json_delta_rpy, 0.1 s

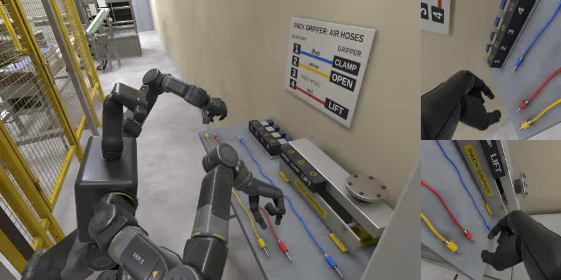R 498 -327 953, 1 -52 -86, 100 2 0, 13, tips 15 27 124, 15 66 125, 6 44 75, -10 40 66, -22 39 59. L 519 253 980, -1 56 -83, -100 -1 0, 13, tips 15 -27 124, 16 -66 126, 6 -43 75, -10 -40 67, -21 -39 60. Base. Camera 265 -716 1498, 19 83 -53, 96 -26 -7

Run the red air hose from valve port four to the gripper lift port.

{"right": {"position": {"x": 9.8, "y": -5.0, "z": -10.5}, "rotation": {"roll": -3.2, "pitch": 0.0, "yaw": 0.2}}, "left": {"position": {"x": 1.2, "y": 10.8, "z": -19.4}, "rotation": {"roll": 2.3, "pitch": -0.1, "yaw": 0.0}}}
